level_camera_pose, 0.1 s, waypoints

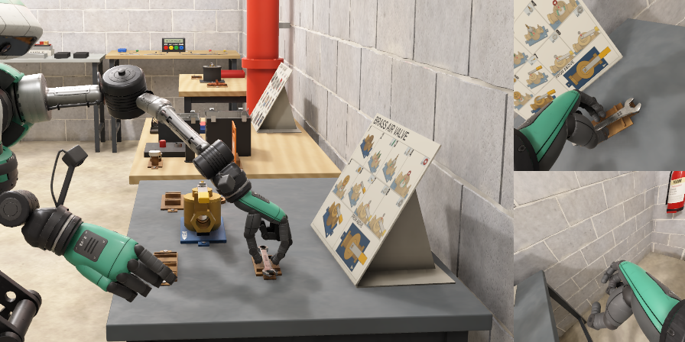R -134 396 1161, 62 60 51, 64 0 -77, 25, tips 16 19 106, 16 75 108, 6 43 74, -10 40 66, -21 39 60. L 23 513 1619, 0 100 0, -100 0 -10, 18, tips 16 -29 124, 24 -63 125, 6 -61 125, -10 -41 66, -22 -40 59. Base. Camera 534, 0 20 98, 100 0 0
R467599540562560551564500423025t500500500i500500500m500500500r500500500l500500500 L506628655500600500400500490018t500500500i500500500m500500500r500500500l500500500 B500500500

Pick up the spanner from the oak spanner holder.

R466599540561561551563500423025l501500499 L506629655500600499400500491000t500496500i500507500m500507500
